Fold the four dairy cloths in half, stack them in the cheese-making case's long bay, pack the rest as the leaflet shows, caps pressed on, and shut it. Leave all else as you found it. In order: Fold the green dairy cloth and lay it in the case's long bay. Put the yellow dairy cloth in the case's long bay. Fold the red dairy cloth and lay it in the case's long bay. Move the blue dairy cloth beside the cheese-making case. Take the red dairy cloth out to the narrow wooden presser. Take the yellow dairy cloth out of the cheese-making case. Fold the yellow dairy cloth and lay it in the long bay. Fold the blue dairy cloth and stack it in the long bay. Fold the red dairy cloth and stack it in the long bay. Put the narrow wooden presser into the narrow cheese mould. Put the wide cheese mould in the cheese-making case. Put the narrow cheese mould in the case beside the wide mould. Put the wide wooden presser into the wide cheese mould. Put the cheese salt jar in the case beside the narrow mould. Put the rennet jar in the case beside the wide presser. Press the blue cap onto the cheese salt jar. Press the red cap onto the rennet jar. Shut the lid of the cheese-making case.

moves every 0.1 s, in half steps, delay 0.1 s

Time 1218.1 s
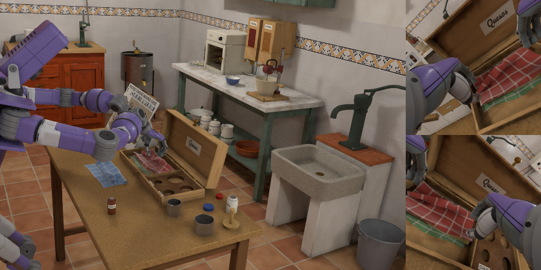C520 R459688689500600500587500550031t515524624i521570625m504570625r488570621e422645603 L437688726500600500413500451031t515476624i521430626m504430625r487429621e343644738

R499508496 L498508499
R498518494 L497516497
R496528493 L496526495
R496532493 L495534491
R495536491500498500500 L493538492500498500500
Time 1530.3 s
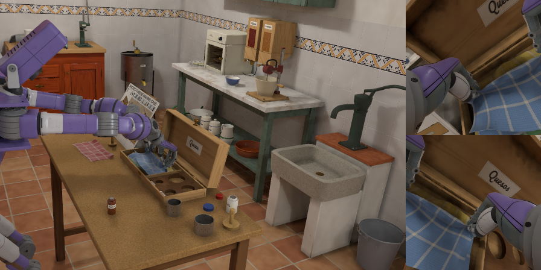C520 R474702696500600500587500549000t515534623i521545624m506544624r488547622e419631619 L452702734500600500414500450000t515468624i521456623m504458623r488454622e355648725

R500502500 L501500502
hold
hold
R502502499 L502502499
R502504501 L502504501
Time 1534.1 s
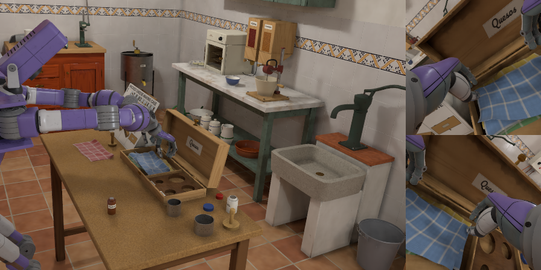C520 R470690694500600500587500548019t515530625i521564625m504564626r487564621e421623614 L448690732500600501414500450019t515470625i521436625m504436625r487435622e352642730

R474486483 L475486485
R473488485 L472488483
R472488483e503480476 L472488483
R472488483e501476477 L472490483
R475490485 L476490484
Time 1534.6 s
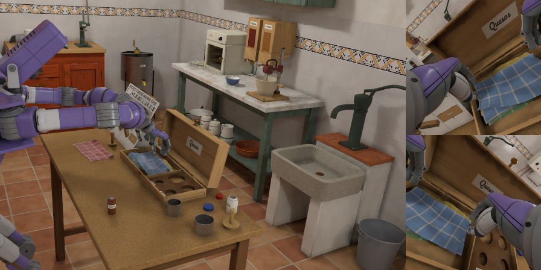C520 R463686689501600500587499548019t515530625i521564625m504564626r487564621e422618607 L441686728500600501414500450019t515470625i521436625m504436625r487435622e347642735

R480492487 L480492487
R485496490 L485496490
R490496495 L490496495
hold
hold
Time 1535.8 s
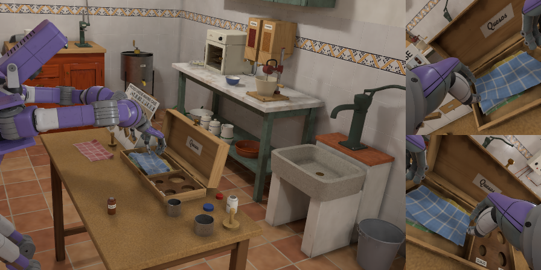C520 R458684687500600500587500549019t515530625i521564625m504564626r487564621e422615603 L437685725498600499414498449039t515480625i521426625m504426625r488427622e344642738

L498502501497500505500t500518500i500482500m500482500r500481500
L498502501496498507500t500518500i500486501m500481500r500482500
L500504500496498507500t501518498i500486500m500481500r500483500
L500504500496498507500i500491500m500487500r500490500
L498504501496498507500i500492498r500493499
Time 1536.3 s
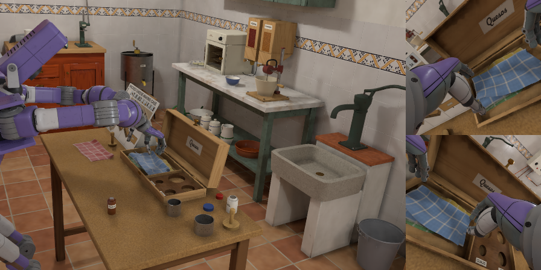C520 R458684687500600500587500549019t515530625i521564625m504564626r487564621e422615603 L436686725492600496415491448094t515508624i521400626m504398626r487398622e346641736

L498504501496500507500
L500506500495500506500
L500504500495498506500
L498504501496498507500r500499500
L498504499496498507500
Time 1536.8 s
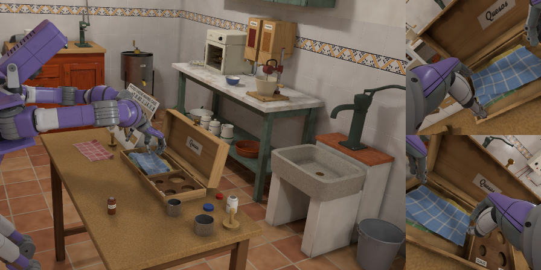C520 R458684687500600500587500549019t515530625i521564625m504564626r487564621e422615603 L436687725486599492416484448096t516512623i521398626m504394626r487394621e348641735

L500506500496498507500
L500506500496500507500
L500506500498500507500
L498506501498498507500
L501510502497498505500
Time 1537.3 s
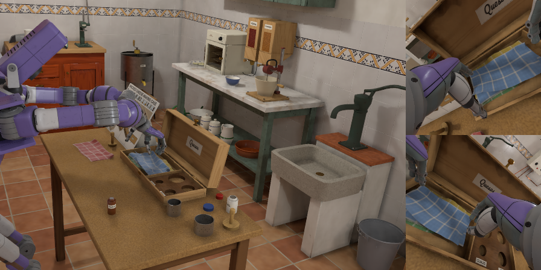C520 R458684687500600500587500549019t515530625i521564625m504564626r487564621e422615603 L435688725480597488418476448096t516512623i521398626m504394626r487393621e350641733

L503514503e506494498
L502518501e504500499
L503516503500500500500
L505518503
L505522503
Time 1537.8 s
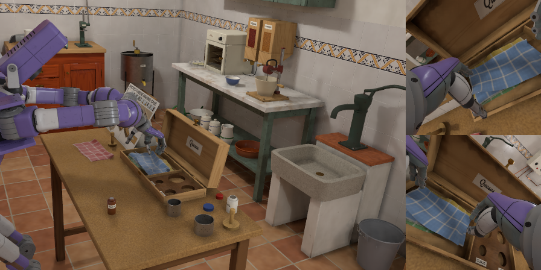C520 R458684687500600500587500549019t515530625i521564625m504564626r487564621e422615603 L436692725478597487419474447096t516512623i521398626m504394626r487393621e351641732

L505524503
L505522503
L505520503500500500500
L503522503
L502522501
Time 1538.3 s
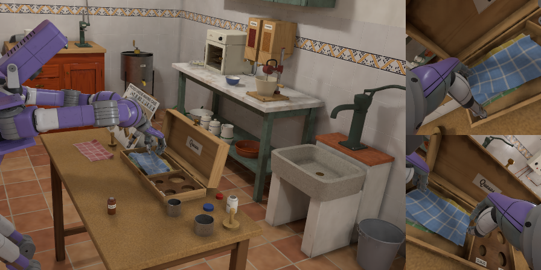C520 R458684687500600500587500549019t515530625i521564625m504564626r487564621e422615603 L437698726478597487419474448096t516512623i521398626m504394626r487393621e352643730

L502522501
L502520501
L500516500
L500512500
L500508500
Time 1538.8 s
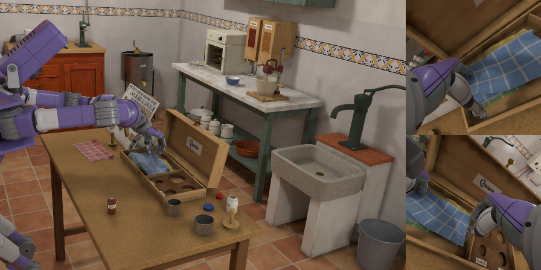C520 R458684687500600500587500549019t515530625i521564625m504564626r487564621e422615603 L437703726478597487419474448096t516512623i521398626m504394626r487393621e353646729

hold
L500502500
hold
hold
Lm501499499
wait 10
L498500499
L494500495
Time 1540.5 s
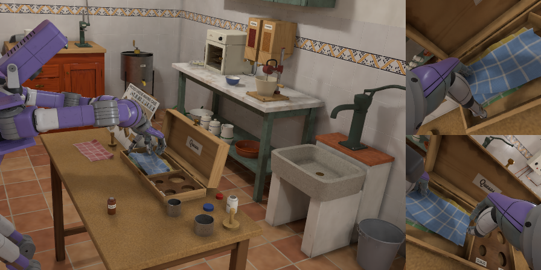C520 R458684687500600500587500549019t515530625i521564625m504564626r487564621e422615603 L437704726478597487419474448096t516512623i521398625m504393625r487393621e353646728

L492500494
L493500492
L494500493
L494500493
L492500494
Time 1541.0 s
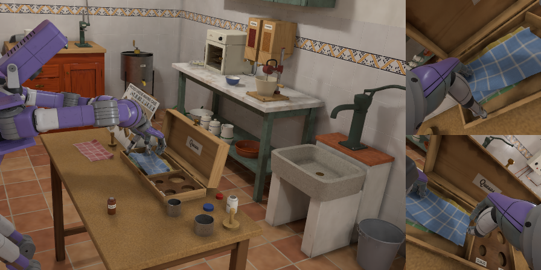C520 R458684687500600500587500549019t515530625i521564625m504564626r487564621e422615603 L436704725478597487419474448096t516512623i521398625m505393625r487393621e351647730

L494500495
L497500497
hold
hold
hold
hold
L500500500
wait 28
L500502500
hold
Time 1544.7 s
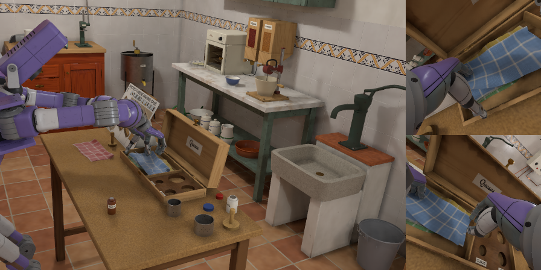C520 R458684687500600500587500549019t515530625i521564625m504564626r487564621e422615603 L434704724478597487419474448096t516512623i521397625m505393625r487393621e351647730

L498504499
L497502497m499501501
L494502495
L494502493
L492502494
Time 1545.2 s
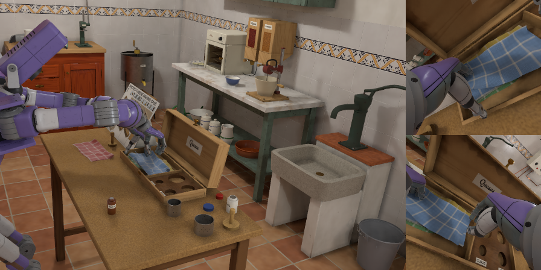C520 R458684687500600500587500549019t515530625i521564625m504564626r487564621e422615603 L434704723478597487419474448096t516512623i521397625m504393625r487393621e350648731

L494502493
L494502495
L494502495m501502500
hold
hold
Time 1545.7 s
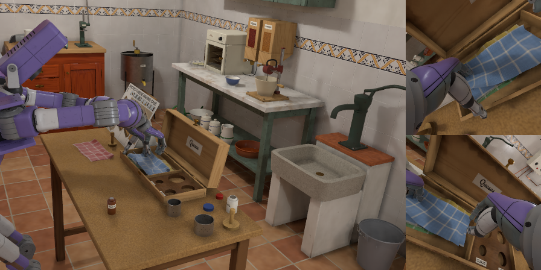C520 R458684687500600500587500549019t515530625i521564625m504564626r487564621e422615603 L432704722478597487419475447096t516512623i521397625m504393625r487393621e349648732

L498500499
Lm500501501
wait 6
L500502500m500501500
hold
hold
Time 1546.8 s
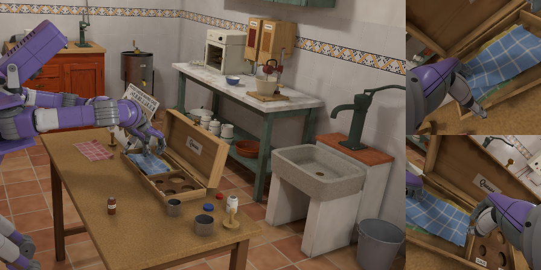C520 R458684687500600500587500549019t515530625i521564625m504564626r487564621e422615603 L432704721478597487419474448096t516512623i521396625m504394625r487393621e349648732

Lm500501500
hold
hold
Lm500501500
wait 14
Lm500500501
hold
hold
hold
Lm500501500
hold
hold
hold
hold
hold
Lm500500499
hold
hold
hold
hold
Lm499501501
hold
hold
Lm500501501
hold
hold
hold
hold
hold
hold
hold
hold
hold
hold
Lm501500499
hold
hold
hold
hold
Lm500501501
hold
Lm499501501
hold
hold
hold
hold
hold
hold
hold
hold
L500498500t499491502i500503501m500503500r500504500
L500494500t499485502i500509501m500509500r500510500
L500490500t500484501i500511500m500512500r500513500
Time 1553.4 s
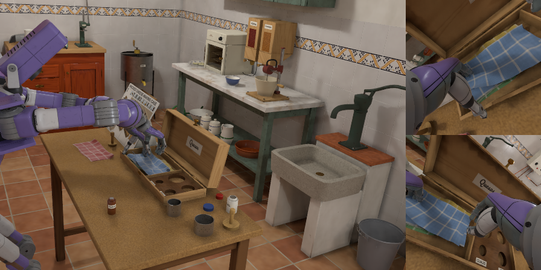C520 R458684687500600500587500549019t515530625i521564625m504564626r487564621e422615603 L432704721478597487419474448096t515510623i521397625m504394625r487394621e349648732

L500486500t500488500m500512500r500513500
L500484500t500490500i500504498m500512500r500513500
L500484500t500488500i500506499m500512500r500513500
L502484499t500492500i500511500m500512500r500512500e501486504
L502484499i500512500m500512500r500506500
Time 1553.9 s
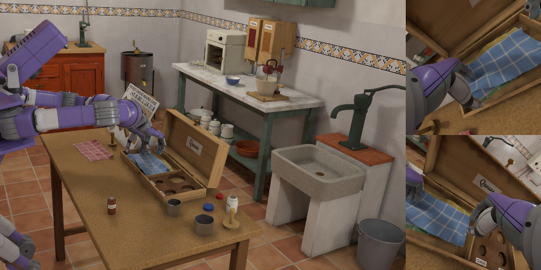C520 R458684687500600500587500549019t515530625i521564625m504564626r487564621e422615603 L432701721478597487419474447063t515489625i521410625m504413625r487414621e349647732

L500486500t500497500i500511500m500505500r500505500
L500488500i500505500m500505500r500504500
L501490502t500497500i500504500
L500492500501500498500
L498496501503500495500t501489498i500507499m500504499
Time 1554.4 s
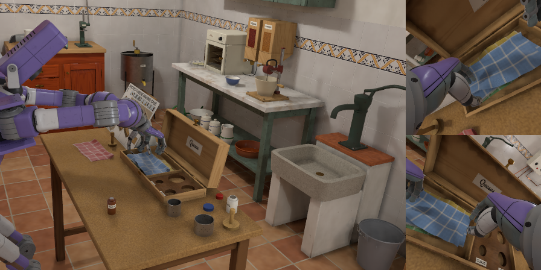C520 R458684687500600500587500549019t515530625i521564625m504564626r487564621e422615603 L432697722478597487419474448044t515483625i521424625m504424625r487424621e349644733

L498498501503500495500t500499500i500501500m501500500
L499498502503500495500i500499500m500499500
L499498502503500495500
L499498502503500495500
L498498501503500495500t500501500
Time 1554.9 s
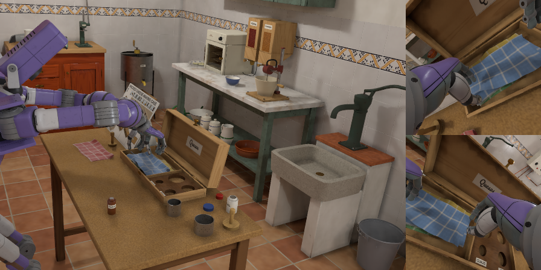C520 R459684687500600500587500549019t515530625i521564625m504564626r487564621e422615603 L432696722482598489418479447040t515480624i521425625m504425625r487424621e347645735

L500500500505500494500
L500500500505500494500
L499500502503500495500
L499498502503500495500
L498498501503500495500
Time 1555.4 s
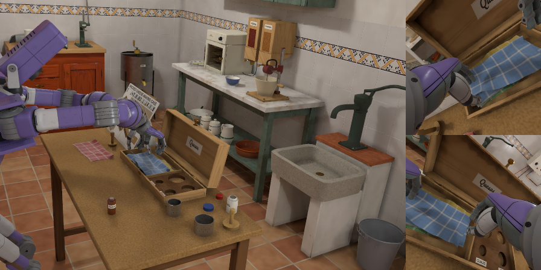C520 R459684687500600500587500549019t515530625i521564625m504564626r487564621e422615603 L432696722487599493417485446041t515481624i521425625m504425625r487424621e345645736

L498500501503500495500
L499500502503500495500
L499500502503500495500
L500498500503500495500
L500498500503500495500
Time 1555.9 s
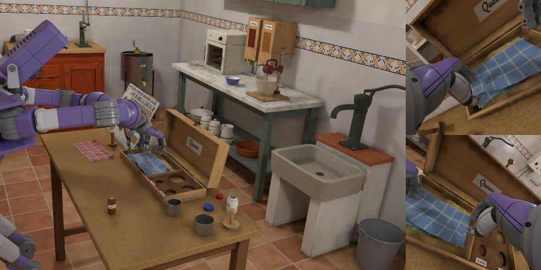C520 R458684687500600500587500549019t515530625i521564625m504564626r487564621e422615603 L432696723492600495416490446041t515481624i521425625m504425625r487424621e343646737

L498498501503500495500
L498500501503500495500
L499500502503500495500
L499500502503500497500
L499498502503500497500
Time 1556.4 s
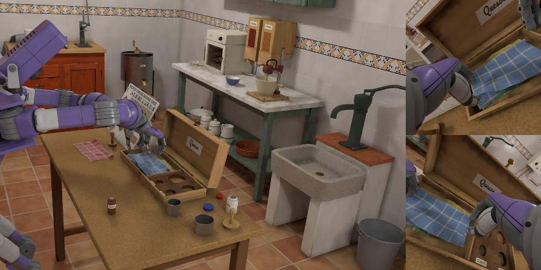C520 R458684687500600500587500549019t515530625i521564625m504564626r487564621e422615603 L432695723497600498416496446041t515481624i521425625m504425625r487424621e341647738

L500498500503500495500
L500500500503500495500
L498500501503500495500
L499498502503500495500
L499498502503500495500
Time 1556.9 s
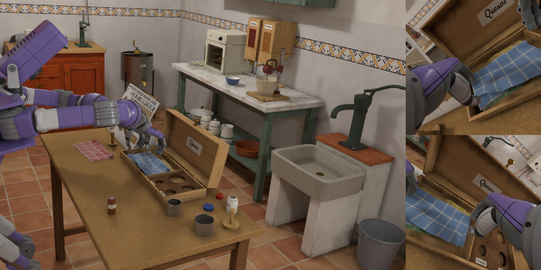C520 R458684687500600500587500549019t515530625i521564625m504564626r487564621e422615603 L432695724501600500416501446041t515481624i521425625m504425625r487424621e340647739

L499500502503500495500
L498502501503500495500
L500502500505500494500
L500502500505500494500
L501504502
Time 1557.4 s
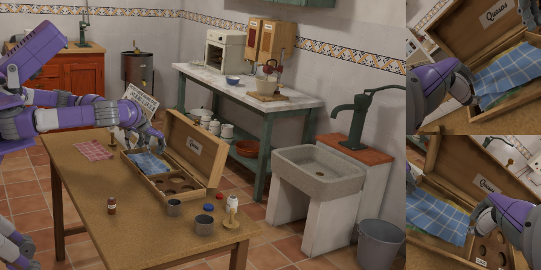C520 R458684687500600500587500549019t515530625i521564625m504564626r487564621e422615603 L431695724505600503416506446041t515481624i521425625m504425625r487424621e338648740

L499508502
L499512502
L501514502e498500501
L501514502
L500514500
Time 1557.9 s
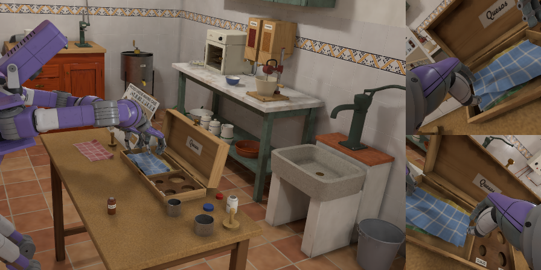C520 R458684687500600500587500549019t515530625i521564625m504564626r487564621e422615603 L431697725507600504416508446041t515481624i521425625m504425625r487424621e338649740

L500514500
L501512502499500498500
L501508502
L501504502
L500502500
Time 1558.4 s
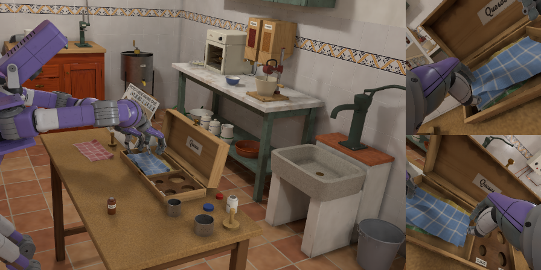C520 R458684687500600500587500549019t515530625i521564625m504564626r487564621e422615603 L432701725507600504416509446041t515481624i521425625m504425625r487424621e337650740

hold
hold
hold
L502502501
L502504501
L502506501
